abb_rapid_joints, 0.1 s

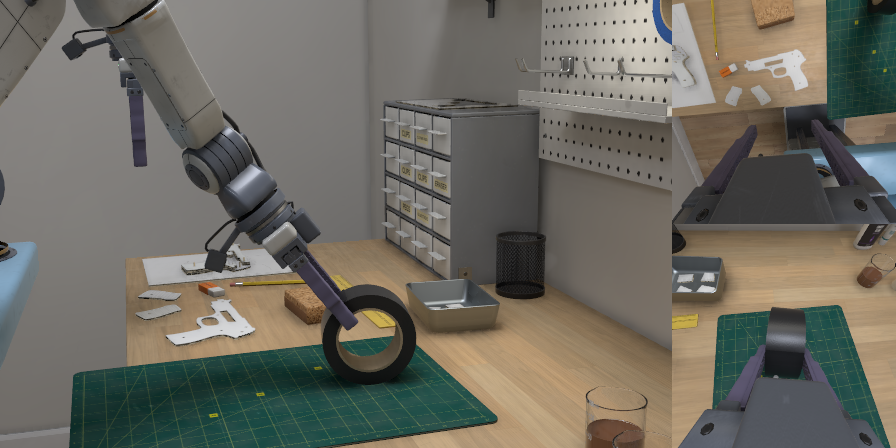R joints -29 29 120 -89 22 122, 749 -31 91, 59 -11 -80, -18 -98 0, 48. L joints 16 -13 123 0 70 -16, 518 254 266, 0 0 -100, 0 -100 0, 80. Torso joints 598. Camera 505 -1028 409, 23 95 -20, 97 -23 -2
T_ROB_R: MoveAbsJ [-29.0,29.4,119.9,-89.4,22.4,122.2], vmax, fine, tool0;
T_ROB_R: g_MoveTo 48.0;
T_ROB_L: MoveAbsJ [16.0,-12.8,122.9,0.0,69.9,-16.1], vmax, fine, tool0;
T_ROB_L: g_MoveTo 80.0;
Set_torso [597.7];

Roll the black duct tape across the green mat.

T_ROB_R: MoveAbsJ [-32.8,29.5,126.4,-102.7,25.7,140.0], vmax, fine, tool0;
T_ROB_R: g_MoveTo 44.8;
